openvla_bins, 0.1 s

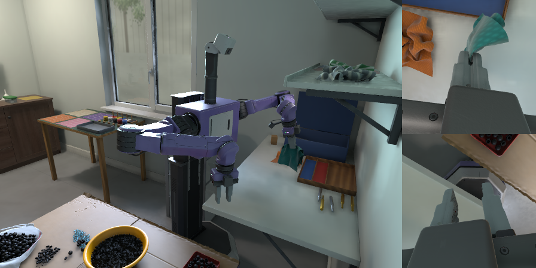R 84 247 935, -2 94 33, -96 7 -26, 33. L 479 60 1272, 30 87 40, -51 50 -70, 3. Base. Camera 651, 2 -94 -33

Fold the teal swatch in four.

128 128 128 128 128 128 89 121 140 123 134 129 126 13 128 128 128
